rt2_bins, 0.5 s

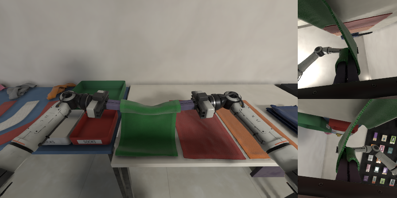R 559 -79 986, -1 99 -13, -100 -2 -3, 3. L 559 68 987, 0 -99 -13, 100 -1 4, 3. Base. Head 0 34. Camera 159 0 1302, 82 0 -57, 0 -100 0

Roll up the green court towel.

0 130 128 126 128 128 128 255 130 128 126 130 129 129 255 128 128 128 128 128
